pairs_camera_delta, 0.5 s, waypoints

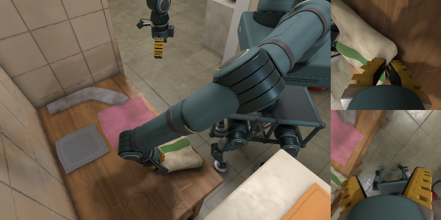R -19 -264 855, 3 65 76, 16 -75 64, 87. L -33 183 703, 31 45 84, -75 66 -7, 1. Camera 1231, -3 -65 -76

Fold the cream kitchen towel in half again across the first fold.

R: position x=+0 y=+0 z=+0 grip=+1 | L: position x=-15 y=+13 z=-10 rotation rx=-2.4 ry=-1.0 rz=+2.2 grip=+1
